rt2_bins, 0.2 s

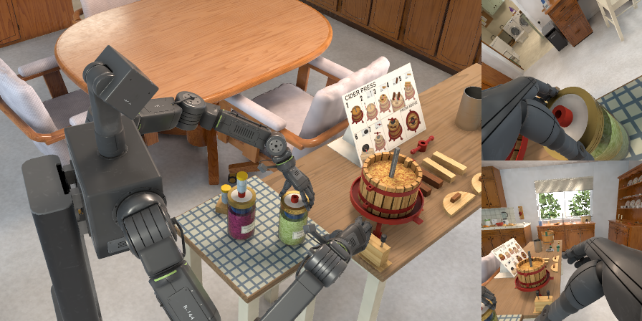R 522 -278 435, 24 75 -62, 96 -7 29, 81, tips 13 -10 103, 18 89 104, 3 90 105, -11 90 102, -24 88 86. L 616 107 166, 0 0 -100, -47 88 0, 81, tips 18 11 103, 17 -94 102, 2 -89 105, -11 -84 102, -24 -83 88. Base. Camera -104 -1075 1441, 32 71 -63, 92 -40 1

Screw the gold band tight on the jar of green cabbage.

0 128 128 128 128 128 128 0 128 128 128 128 128 128 128 128 128 128 128 128 128 128 128 128 128 129 128 127 129 0 128 131 127 128 124 126 128 126 128 128 126 128 128 126 127 128 128 128
